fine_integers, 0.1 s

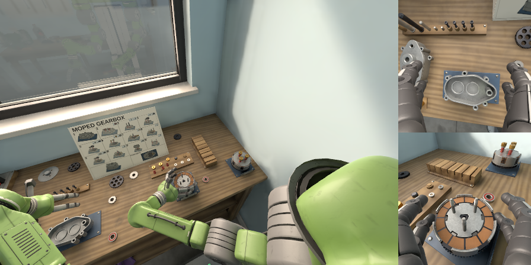R 464 -109 77, 46 -79 -40, -87 -50 0, 114, tips 18 -65 146, 18 65 147, -18 58 148, -18 -59 148. L 512 394 165, 40 14 -91, 3 -99 -15, 126, tips 18 74 147, 18 -74 147, -18 -74 147, -18 74 147. Base. Camera 106 -31 778, 64 -28 -72, -41 -91 0
46426,-10938,7651,19523,-11290,12727,11438,1840,-6510,14627,1842,6528,14684,-1842,5822,14810,-1843,-5926,14808,51205,39372,16477,-29300,60,-6086,12610,1842,7400,14658,1842,-7407,14654,-1842,-7407,14654,-1842,7407,14654,0,0,0

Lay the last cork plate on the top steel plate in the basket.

46460,-10963,7702,19531,-11284,12722,11442,1839,-6516,14624,1842,6490,14681,-1842,5721,14811,-1842,-5826,14808,51180,39375,16490,-29296,59,-6100,12610,1842,7401,14657,1842,-7409,14653,-1842,-7409,14653,-1842,7408,14653,-2,-19,2
